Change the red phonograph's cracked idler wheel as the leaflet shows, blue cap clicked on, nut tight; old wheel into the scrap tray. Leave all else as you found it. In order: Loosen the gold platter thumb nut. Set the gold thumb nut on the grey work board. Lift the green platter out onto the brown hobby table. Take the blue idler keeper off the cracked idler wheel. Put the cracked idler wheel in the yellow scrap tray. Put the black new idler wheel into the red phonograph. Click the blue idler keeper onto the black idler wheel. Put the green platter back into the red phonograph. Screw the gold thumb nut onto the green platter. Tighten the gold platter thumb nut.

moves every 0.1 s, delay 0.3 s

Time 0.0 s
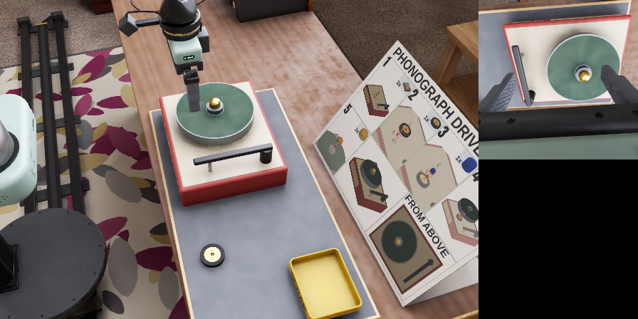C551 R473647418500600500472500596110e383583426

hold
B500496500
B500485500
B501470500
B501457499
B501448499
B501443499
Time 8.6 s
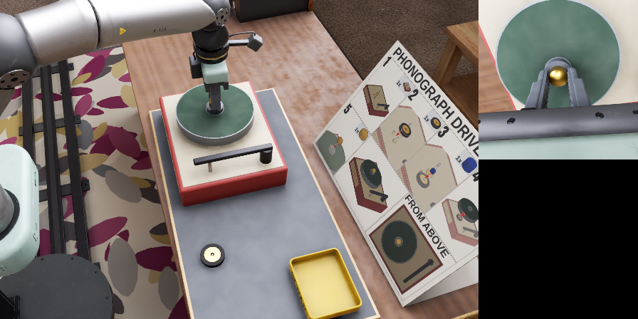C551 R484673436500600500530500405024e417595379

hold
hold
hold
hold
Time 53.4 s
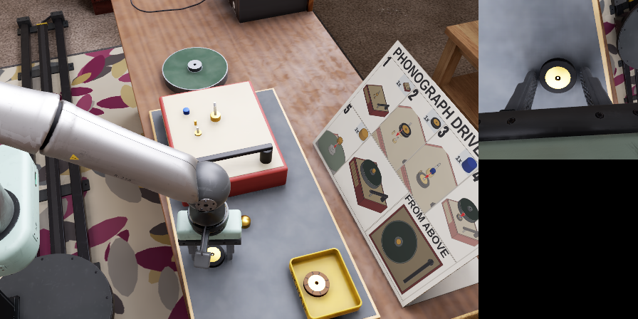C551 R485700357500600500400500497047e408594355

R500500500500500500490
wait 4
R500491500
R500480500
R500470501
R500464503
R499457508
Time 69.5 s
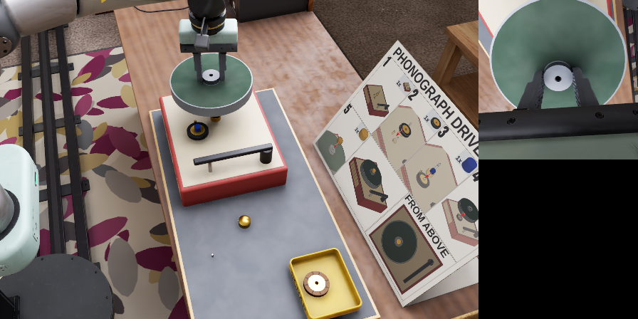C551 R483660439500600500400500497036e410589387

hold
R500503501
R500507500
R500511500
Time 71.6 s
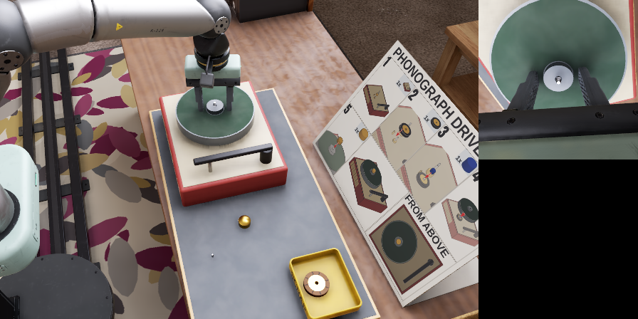C551 R484677436500600500400500497052e414593385

R505478479500489500500
R509484467500482500500
R512493458500476500500
R513499452500473500490
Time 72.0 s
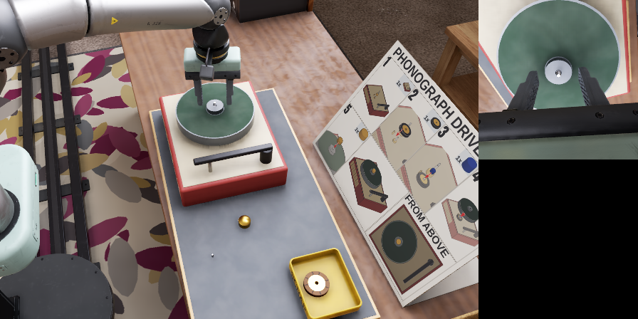C551 R485671435500600500400500495052e412591385

R513501450500473501500
R513502451500473500500
R513502451500472500500e503507472
R513503452500472500500
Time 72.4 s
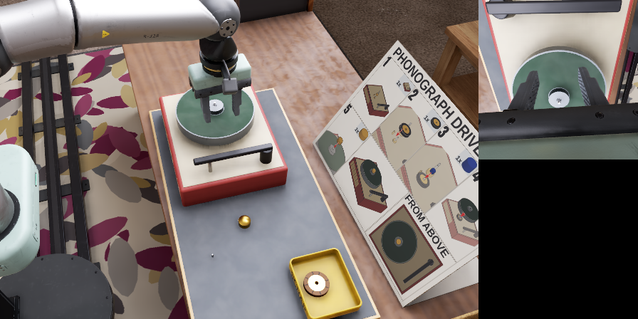C551 R490667417500600500408500462042e411591376

R514506452500473500500
R512514456500475500500
R510525460500478500500
R508533470500484500500
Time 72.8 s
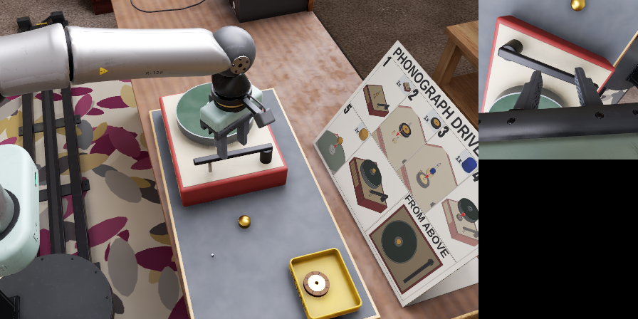C551 R496668395500600500432500427042e412594364

R505537482500490500500
R502533492500495499500
R501523497
R500512499499500500500
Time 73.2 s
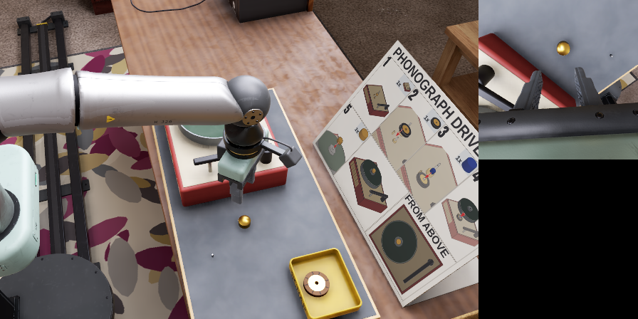C551 R500678378499600500459500409042e416599354

R500505500
hold
hold
R500509500
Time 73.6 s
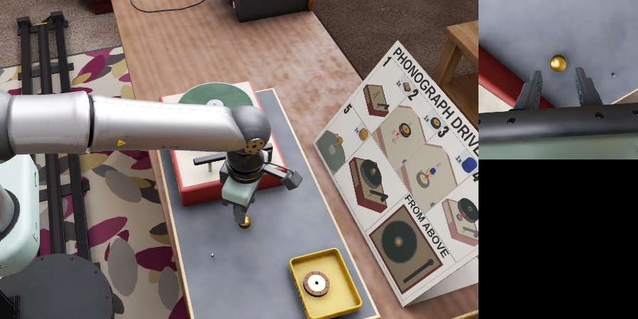C551 R501689376500600500463500407042e418603352

R500518500
R500521501
R500520501
R500516500
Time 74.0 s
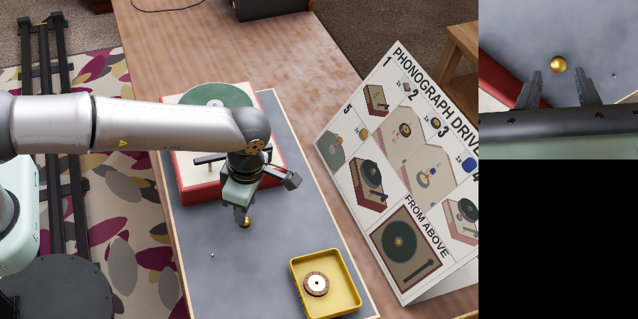C551 R501691376500600500463500407042e419603352

R500510500
R500504500
R500501500
R500500500500500500460
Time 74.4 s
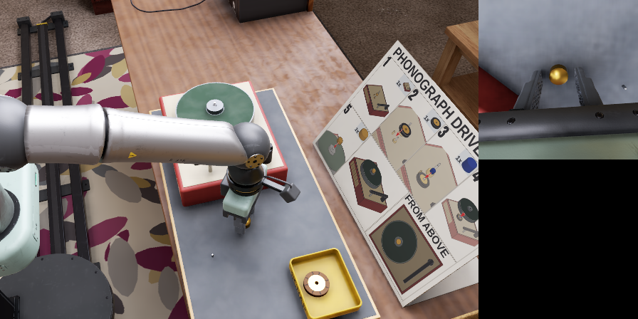C551 R501699376500600500463499407042e421606351

R500500500500500500460
R500500500500500500460
R500500500500500500490
R500500500500500500490
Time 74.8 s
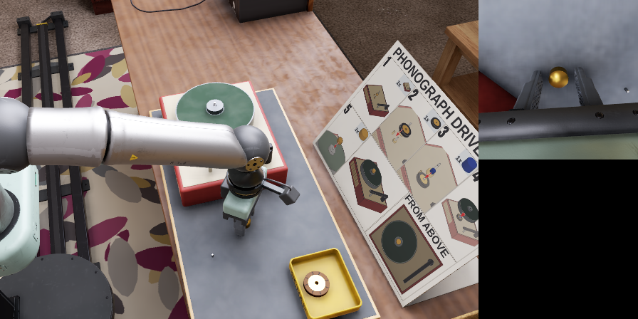C551 R501700376500600500463500407042e422606351

R500500500500500500490
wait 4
R500490500
R500478501
R499465503500499500500
R499456505500497500500
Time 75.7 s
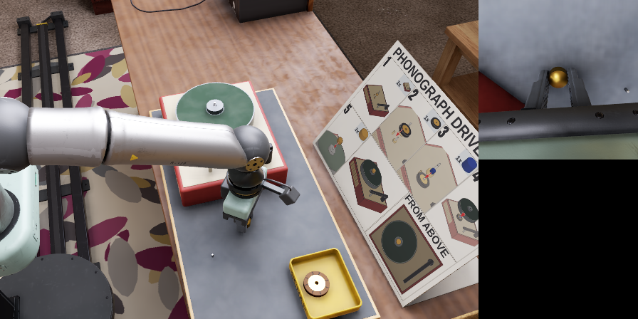C551 R501700376499600500463500407024e422606351

R496453511500494500500e488487505
R495455519500491500500
R493463528500488500500
R491473536500485500500
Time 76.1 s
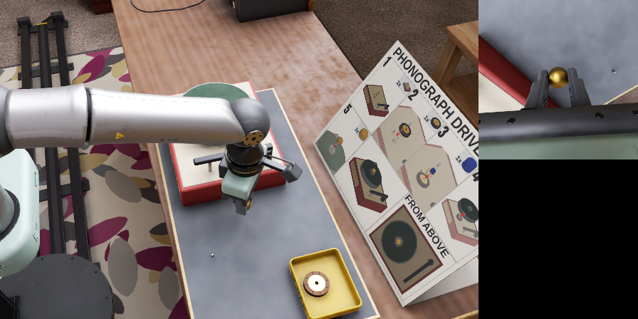C551 R500683378500600500466500406024e417602353

R489484539500483500500
R489493540500482501500
R490496540500483501500
R490497539501483500500
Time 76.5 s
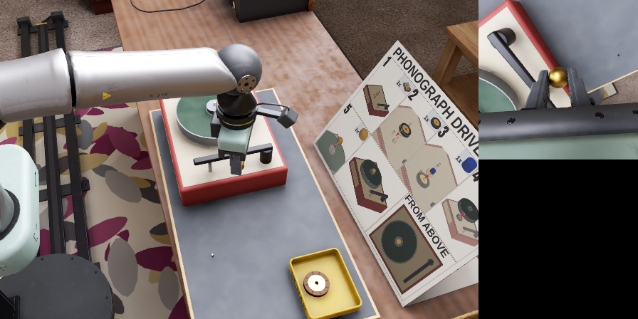C551 R497669391500600500486500401024e414597358

R489497539501483500500
R489497540500483500500
R489498540500482500500
R489499539500482500500
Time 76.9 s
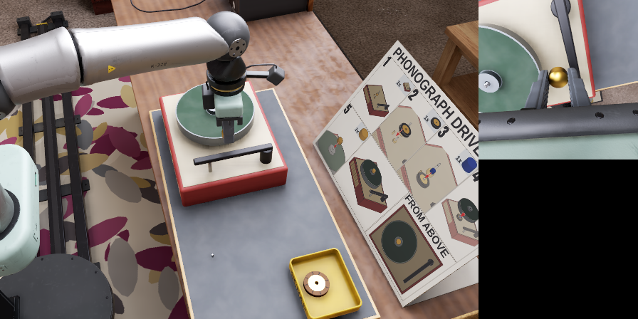C551 R492667407500600500509500400024e414595363

R490501538501483500500
R491503536501485500500
R493506525500489500500
R496508514500494500500e507506503
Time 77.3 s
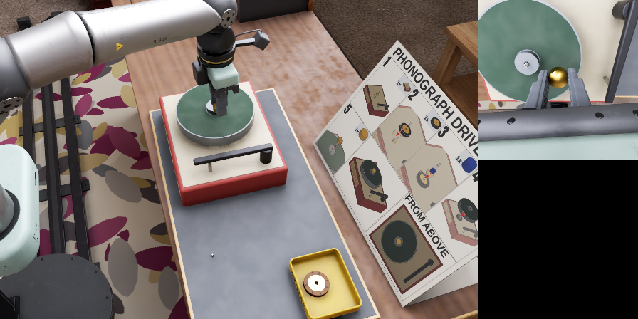C551 R487666426500600500539500408024e417596369

R498505506
R500502501
hold
hold
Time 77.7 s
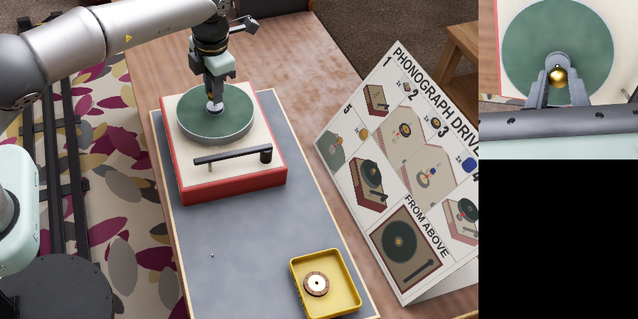C551 R484669436500600500552500414024e420598373

hold
R500503500500493500500
R500507500500488500500
R500508500500491500500
R500507500500496500500
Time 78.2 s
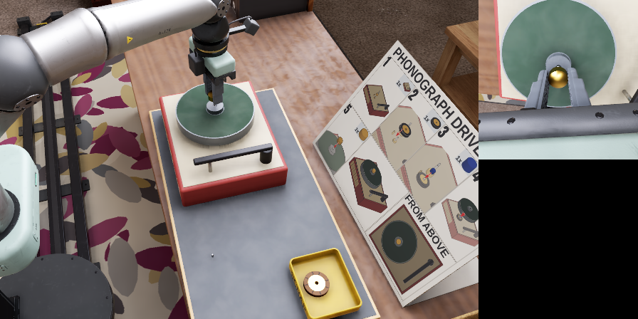C551 R484669436500600500552500414024e421599373

R500507500
R500506500
R500503500
hold
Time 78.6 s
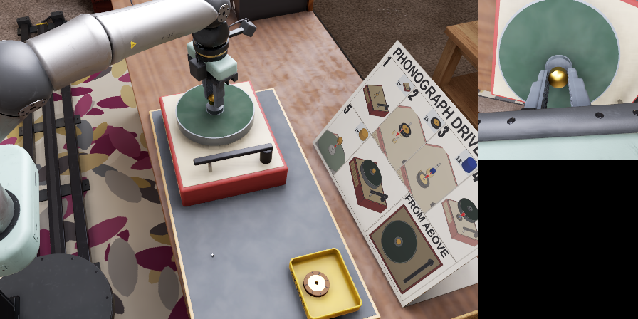C551 R484672436500600500562500422024e422600372

hold
R500501500500507500500
R500501500500518500500
R500501500500533500500
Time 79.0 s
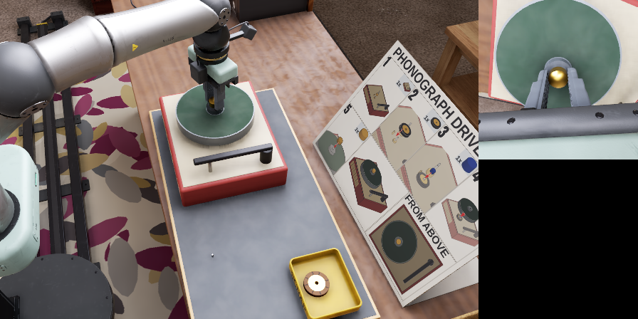C551 R484674436500600500562500422024e422600371

R499501500500547500500
R499501500500553500500
R499501500500554500500
R499501500500554500500
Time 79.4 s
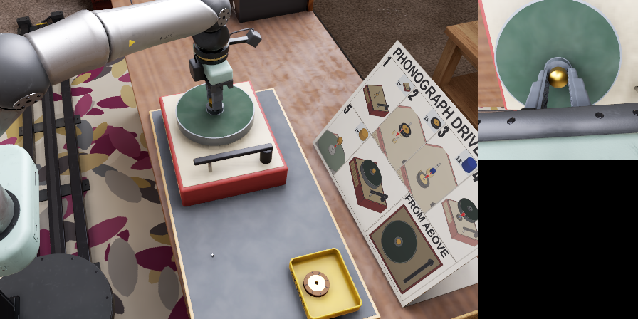C551 R484674436500600500529500404024e421599374

R499501500500555500500
R499501500500555500500
R500501501500554501500e495496510
R500501501500554501500
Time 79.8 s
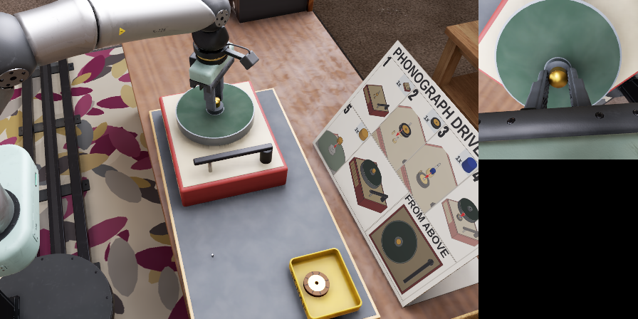C551 R484674436500600500449500414024e416594380

R500500500500554500500
R500500500500554500500
R500500501500554500500
R500500501500554500500
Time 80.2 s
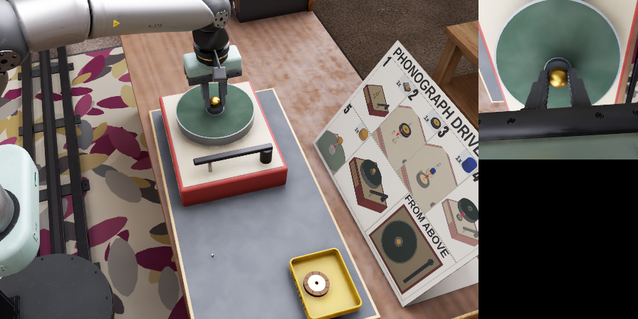C551 R484674436500600500402500481024e413592385

R500500501500554500500
R500500500500554500500
R500500500500554500500
R500500500500554500500
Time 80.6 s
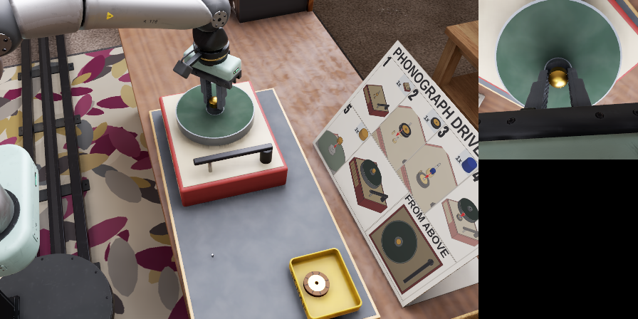C551 R484674436500600500420500560024e410590390

R500500501500555500500e497499507
R500500500500554500500
R500500500500554500500
R500500500500554500500
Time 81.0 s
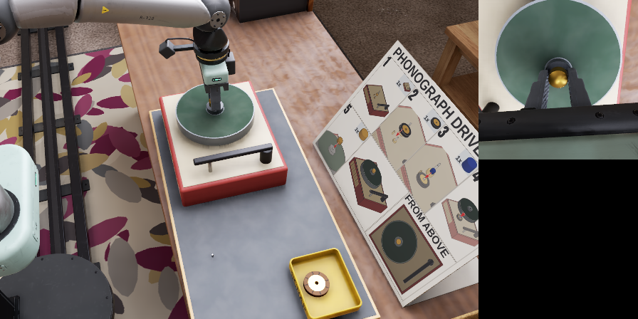C551 R484674436500600500490500600024e408589395

R500500500500554500500
R500500500500554500500
R500500500500554500500
R500500500500554500500
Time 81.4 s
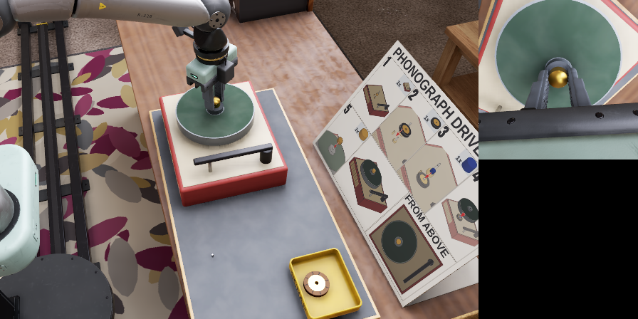C551 R484674436500600500567500574024e406589399

R500500500500554500500
R500500500500555500500
R500500500500554500500
R500500500500554500500
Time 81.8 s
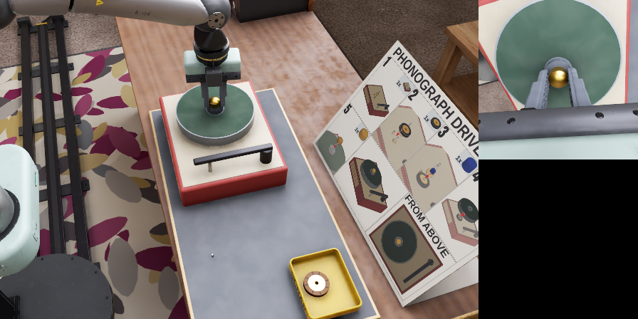C551 R484674436500600500600500500024e404588403

R500500500500551500500
R500500500500536500500e499500503
R500500500500520500510
R500500500500509500500
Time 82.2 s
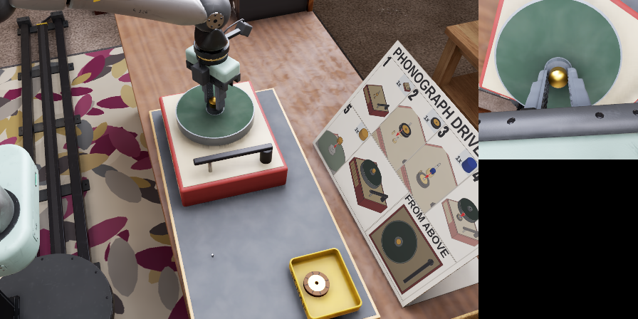C551 R484674436500600500568500426024e403589407

hold
hold
hold
hold
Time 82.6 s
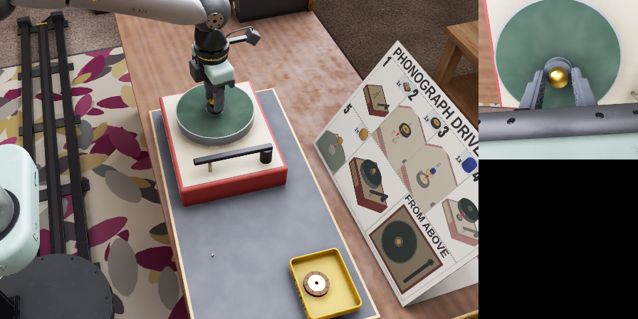C551 R484674436500600500545500410034e402589408

R500500500500492500500
R500500500500482500500
R500500500500467500500
R500500500500453500500
R500500500500447500500
R500500500500446500500
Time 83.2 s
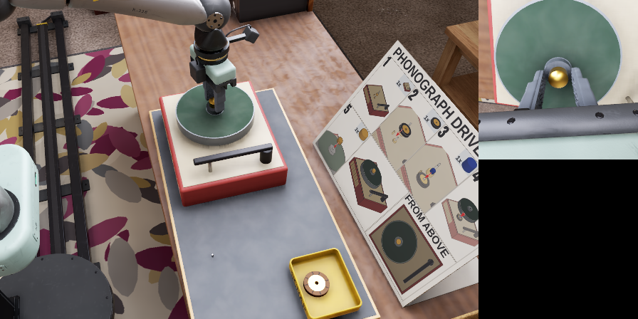C551 R484674436500600500556500417034e403589408

R500500500500446500500
R499500500500446500500
R499500500500446500500
R500500500500446501500
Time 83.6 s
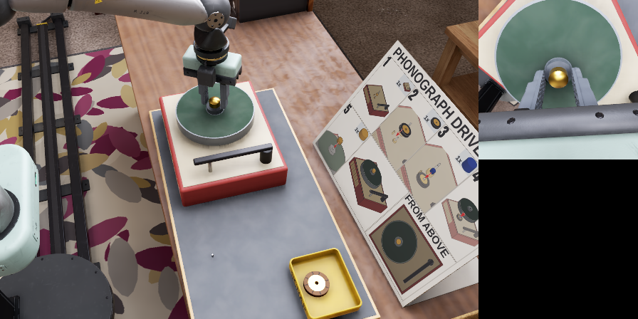C551 R484674436500600500598500480034e404588404

R501500500500445501500
R501500500500446500500
R500500500500446500500e505501487
R500500500500446500500
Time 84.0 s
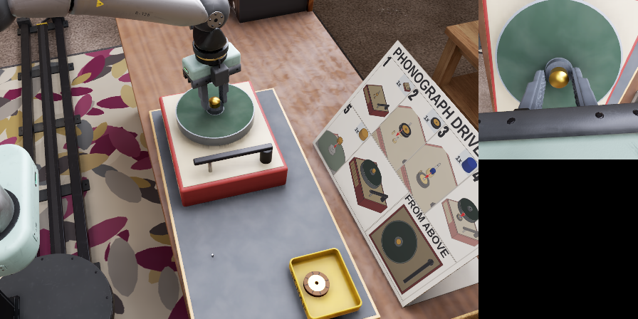C551 R484674436500600500581500559034e405588401

R500500499500446500500
R499500501500446500500
R500500500500446501500
R500500500500446501500
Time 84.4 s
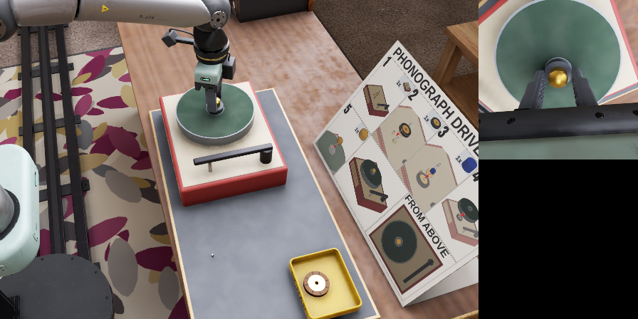C551 R484674436500600500510500599034e408589396

R500500500500446500500
R500500500500446500500
R500500500500446500500
R500500500500446500500
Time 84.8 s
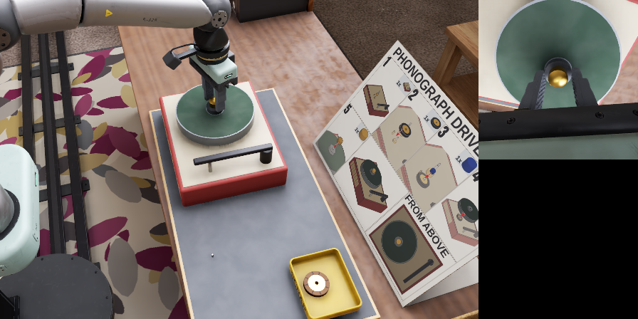C551 R484674436500600500433500574034e410590392

R500500500500446500500e507505486
R500501500500446500500
R500500499500446500500
R500500500500446500500
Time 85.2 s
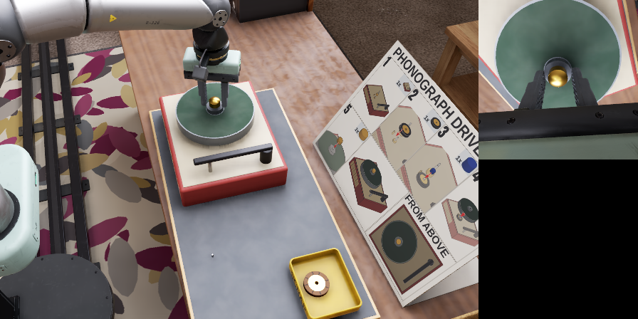C551 R484674436500600500400500500034e412591387

R500500500500446500500
R500500500500446500500
R500501500500446500500
R500500500500446501500
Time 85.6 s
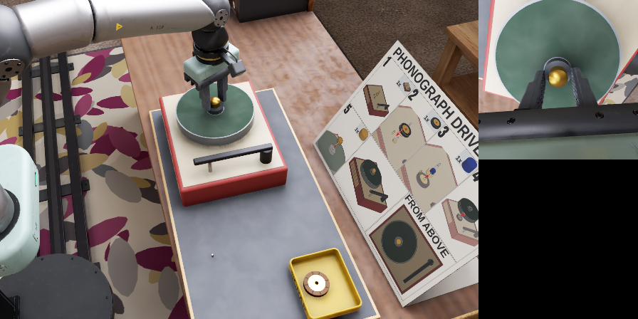C551 R484674436500600500433500426034e415593382

R500500500500446501500e512512484
R500500500500449500500
R500500500500464500500
R500500501500481500500
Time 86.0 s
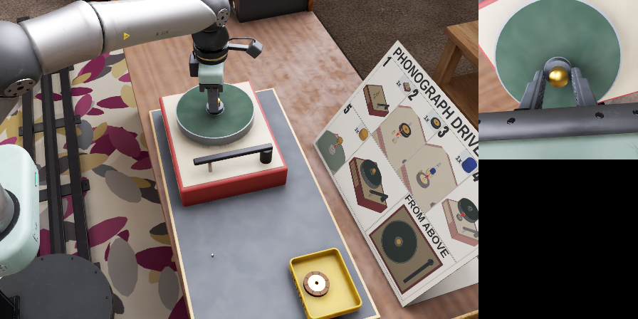C551 R484674436500600500510500400034e419597376

R501500500501492500500
R500500500
R499500500500500500500
R500500500500500500466
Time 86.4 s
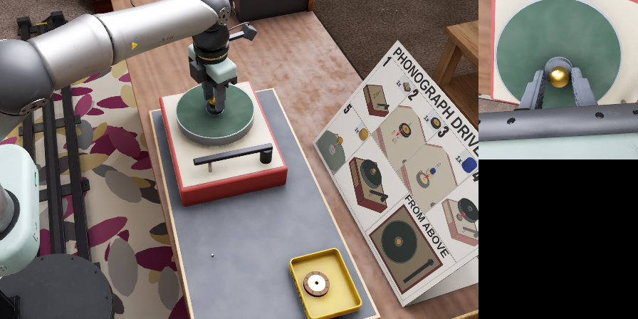C551 R484674436500600499561500421034e422600372

hold
hold
hold
R500501500500502500500
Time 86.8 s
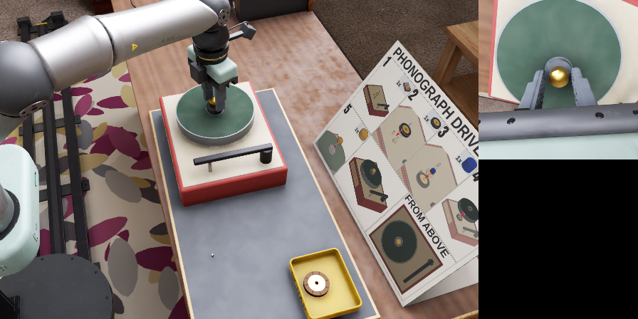C551 R484674436500600500563500422029e422600371

R500501500500508500500
R500501500500517500500
R500501500500533500500
R500501500499547500500
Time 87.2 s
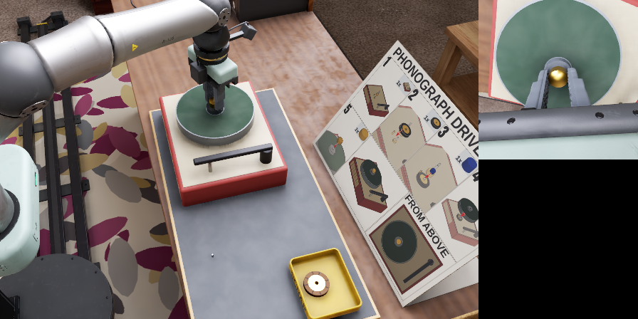C551 R484674436500600500562500421024e422600371

R500501500499553500500
R500501500500554500500
R500501500500554500500
R500501500500554500500
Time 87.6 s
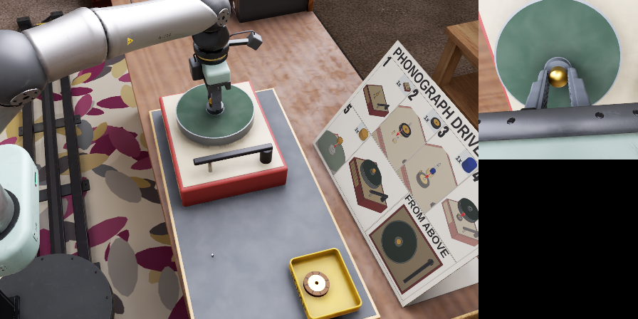C551 R484674436500600500519500402024e420597375

R500501500500554500500
R500501500500554500500e495496510
R500501500500554500500
R500501500500554500500
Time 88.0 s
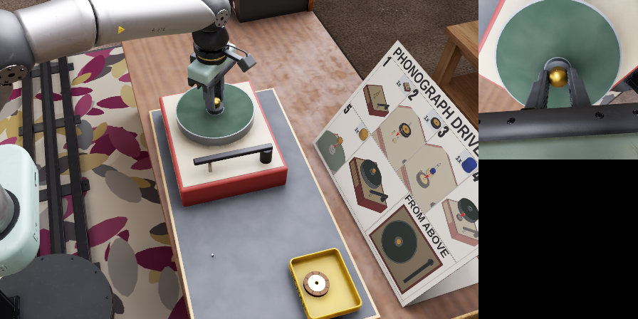C551 R484674436500600500440500420024e415593381

R500501500500554500500
R500501500500555500500
R500501500500555500500
R500501500500554500500
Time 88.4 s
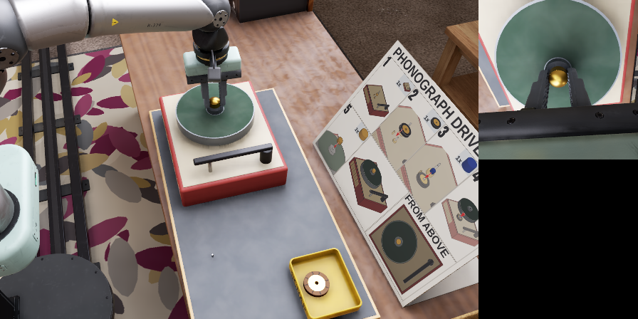C551 R484674436500600500400500491024e412591386

R500501500500554500500
R500501500500554500500
R500501500500554500500
R500501500500554500500
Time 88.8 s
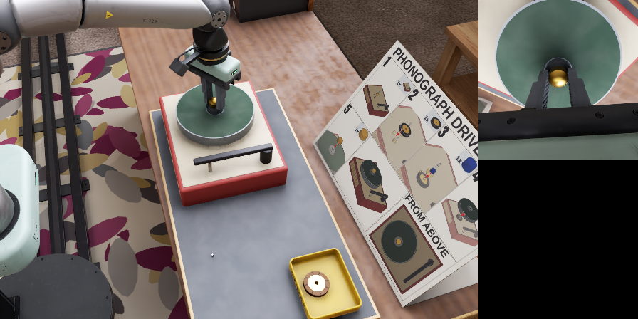C551 R484674436500600500427500568024e410590391

R500500500500554500500
R500500500500554500500
R500500500500554500500e498499506
R500500500500554500500
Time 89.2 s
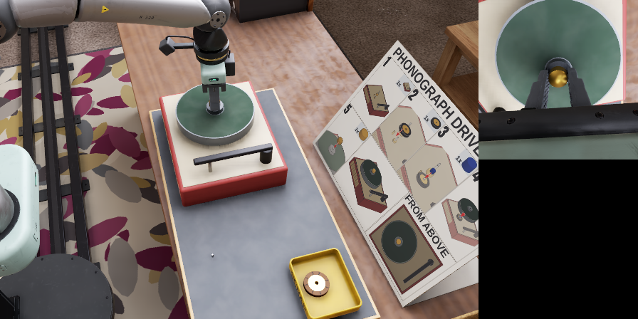C551 R484674436500600500501500600024e407589396

R500500500500554500500
R500500500500554500500
R500500500500554500500
R500500500500554500500
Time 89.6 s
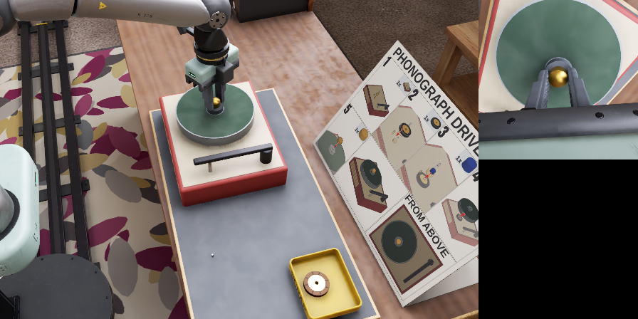C551 R484674436500600500575500567024e406588400

R500500500500554500500
R500500500500554500500
R500500500500554500500
R500500500500552500500
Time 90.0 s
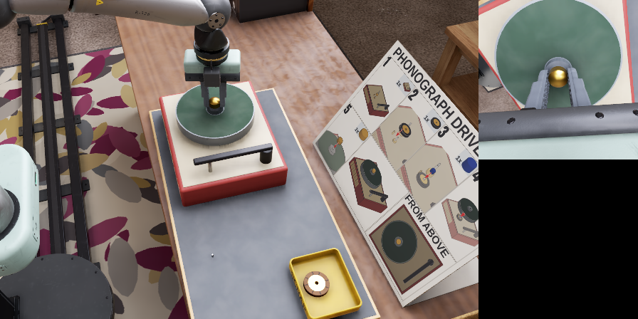C551 R484674436500600500599500490024e404588404

R500500500500537500500
R500500500500519500510
R500500500500508500500
hold
